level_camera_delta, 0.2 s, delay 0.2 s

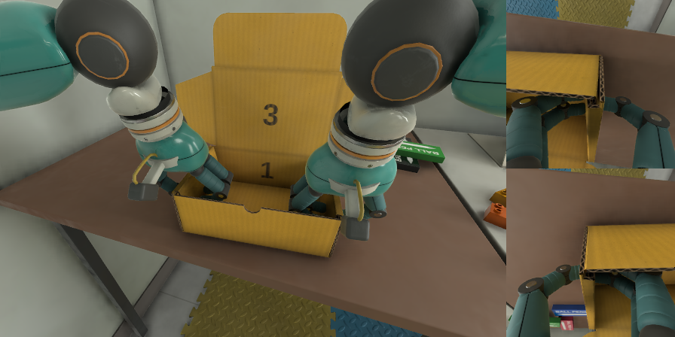R 111 241 225, 6 96 27, -98 1 18, 4, tips 0 -12 129, 12 10 130, -12 9 131. L -87 239 269, 14 96 24, -97 9 24, 14, tips 0 18 128, 12 -14 128, -12 -12 130. Base. Head 13 34. Camera 1048, 0 56 83, 100 0 0

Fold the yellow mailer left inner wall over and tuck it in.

R499500500500500500496t500514491i500491495m500484489 L499498500497503488486t500485494i500511495m500514494 B500500500
